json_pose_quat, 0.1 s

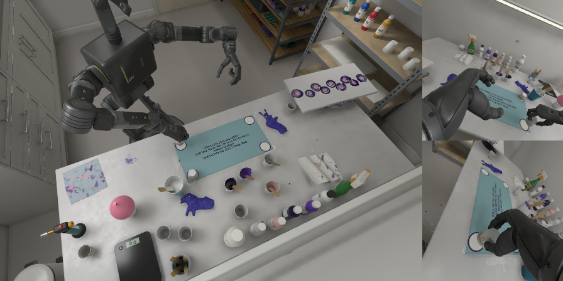R 419 -94 97, 0 0 -100, 78 62 0, 30, tips 15 24 125, 23 68 125, 6 69 125, -10 43 57, -22 41 52. L 490 216 319, 0 -82 -57, -100 -1 0, 63, tips 15 -8 125, 24 -86 125, 6 -86 125, -10 -40 66, -22 -39 60. Base. Camera 879 -427 1097, -28 37 -89, 80 59 0
{"right": {"position": [0.419, -0.094, 0.097], "rotation": [0.000, -0.434, -0.901, 0.000], "gripper": 0.030, "thumb": [0.015, 0.024, 0.125], "index": [0.023, 0.068, 0.125], "middle": [0.006, 0.069, 0.125], "ring": [-0.010, 0.043, 0.057], "little": [-0.022, 0.041, 0.052]}, "left": {"position": [0.490, 0.216, 0.319], "rotation": [0.327, 0.630, -0.624, 0.327], "gripper": 0.063, "thumb": [0.015, -0.008, 0.125], "index": [0.024, -0.086, 0.125], "middle": [0.006, -0.086, 0.125], "ring": [-0.010, -0.040, 0.066], "little": [-0.022, -0.039, 0.060]}, "base": [0.000, 0.000, 0.000]}

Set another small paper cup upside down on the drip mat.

{"right": {"position": [0.419, -0.094, 0.082], "gripper": 0.015, "thumb": [0.015, 0.031, 0.124], "index": [0.023, 0.065, 0.124], "middle": [0.006, 0.065, 0.124], "ring": [-0.011, 0.043, 0.057], "little": [-0.021, 0.041, 0.052]}, "left": {"gripper": 0.064, "thumb": [0.015, -0.008, 0.124], "middle": [0.006, -0.087, 0.125], "little": [-0.021, -0.039, 0.060]}}
